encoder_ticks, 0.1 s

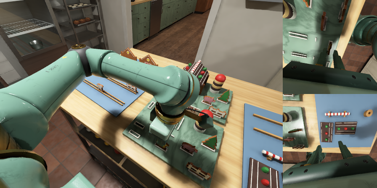R joints 113 51 -89 116 141 -118 90, 447 -214 179, 1 1 -100, 26 -96 0, 55. L joints 93 34 -84 128 125 -117 43, 372 104 85, 0 0 -100, -100 0 0, 23. Torso joints 264. Base. Head 34 43. Camera 166 47 464, 60 41 -68, 56 -83 0
3336,2625,1038,3365,3657,706,3074,55,3109,2435,1092,3507,3472,715,2536,23,264,0,0,2048,2438,2537

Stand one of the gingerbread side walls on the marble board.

3335,2624,1038,3365,3657,706,3074,55,3135,2434,1106,3504,3517,700,2545,23,264,0,0,2048,2438,2537
